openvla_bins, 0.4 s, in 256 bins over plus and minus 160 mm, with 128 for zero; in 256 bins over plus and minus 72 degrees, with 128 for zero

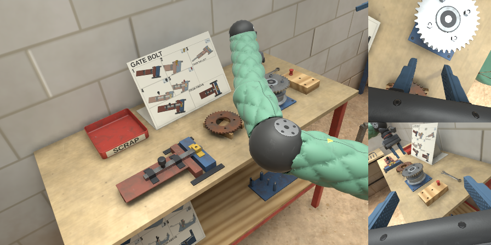R 767 -467 1212, -92 35 18, -5 -55 83, 110. L 267 -185 1133, 34 56 76, 73 35 -59, 43. Base. Camera 767, -12 -78 -62

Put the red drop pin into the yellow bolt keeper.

128 128 128 128 128 128 255 197 89 178 131 101 101 99 128 128 128
